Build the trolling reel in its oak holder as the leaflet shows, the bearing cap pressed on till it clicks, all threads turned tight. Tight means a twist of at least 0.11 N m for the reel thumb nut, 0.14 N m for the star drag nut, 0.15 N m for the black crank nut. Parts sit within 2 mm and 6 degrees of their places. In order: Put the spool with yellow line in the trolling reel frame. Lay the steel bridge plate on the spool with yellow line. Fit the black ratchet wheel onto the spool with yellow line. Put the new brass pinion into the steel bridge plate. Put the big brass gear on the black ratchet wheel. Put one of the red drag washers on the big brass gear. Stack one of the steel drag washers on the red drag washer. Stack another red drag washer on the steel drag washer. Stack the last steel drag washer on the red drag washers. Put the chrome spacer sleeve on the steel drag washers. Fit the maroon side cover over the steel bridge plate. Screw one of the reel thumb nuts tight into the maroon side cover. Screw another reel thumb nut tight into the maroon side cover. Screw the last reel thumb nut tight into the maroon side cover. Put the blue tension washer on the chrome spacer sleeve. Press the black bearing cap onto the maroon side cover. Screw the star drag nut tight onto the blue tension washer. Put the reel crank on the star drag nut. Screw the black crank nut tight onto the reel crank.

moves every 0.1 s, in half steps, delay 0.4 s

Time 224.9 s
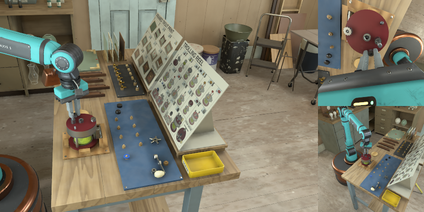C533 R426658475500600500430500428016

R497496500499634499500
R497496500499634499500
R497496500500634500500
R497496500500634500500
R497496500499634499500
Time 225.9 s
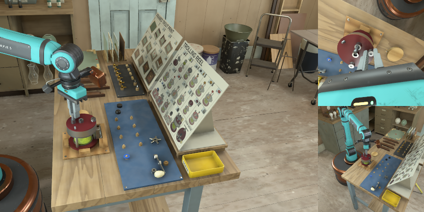C533 R426658475500600500428500570016

R497496500500634500500
R496496501499634501500
R496496501499634501500
R496496501499634501500
R496496501499634501500
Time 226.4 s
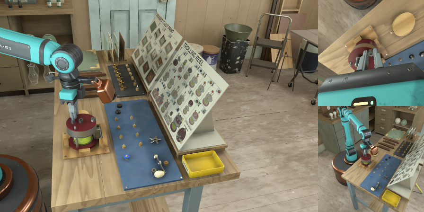C533 R426658475500600501518499598016

R497496500499634501500
R497496500500634500500
R497496500500634500500
R497496500500634500500
R497496500500636500500
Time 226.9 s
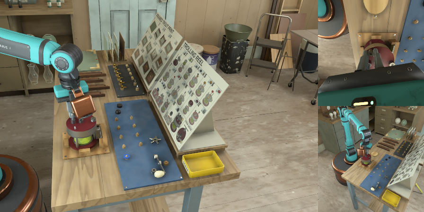C533 R426659475500600500592500539016

R497496503501636501500
R499498501501628501500
R499498501501592501500
hold
hold
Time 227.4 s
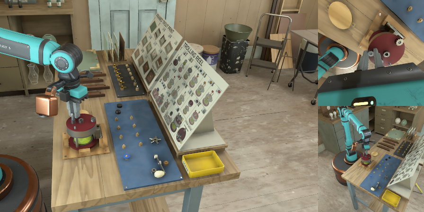C533 R426658475501600500584499446016

R497498500500504500500
hold
hold
R497498500500502500510
R497498500500502500508
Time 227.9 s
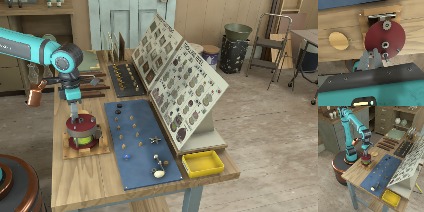C533 R427658475500600500539500408016

hold
hold
R497488500500498500500
R497472500500494500500
R509458494500482500500
R524456485500464500500
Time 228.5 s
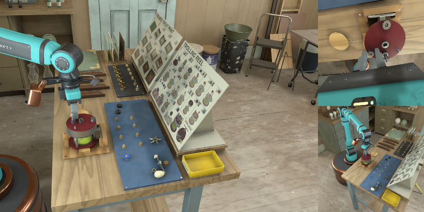C533 R426659475500600500538500408024

R552466468500444500503
R581480451500426500500
R605494438500418500500
R615504431500416497500
R619512430500418497500
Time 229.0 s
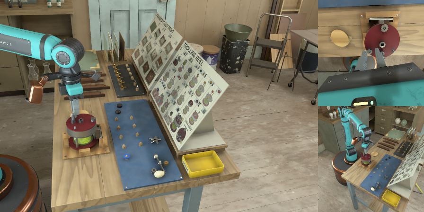C533 R429653474499600500549500413024

R618518428500422497500
R618522431499424499500
R619528430499426499500
R616530430499428499500
R616534430499428499500
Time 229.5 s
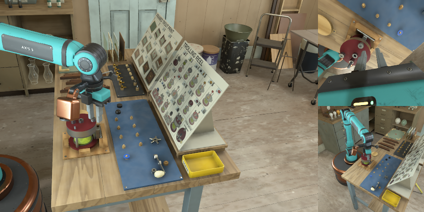C533 R451652461500600501589501455027

R615536431500430497500
R615540431500430497500
R612542434500432497500
R606546437499434499500
R591544447499442499500
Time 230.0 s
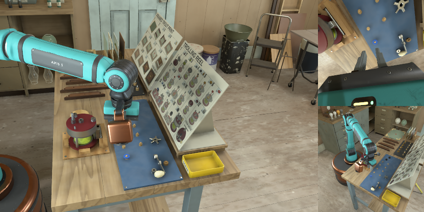C533 R476659446499600500600501508027

R569538459499454499500
R544526473500470497500
hold
hold
R500496500500500500500
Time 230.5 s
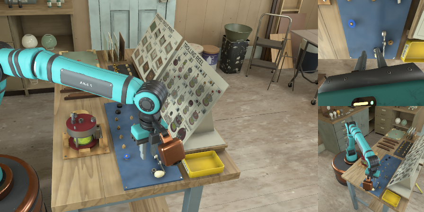C533 R499669433499600500585501553027

R499496501500500500500
hold
R497500500
R497508500500504500500
R497522500500508500500
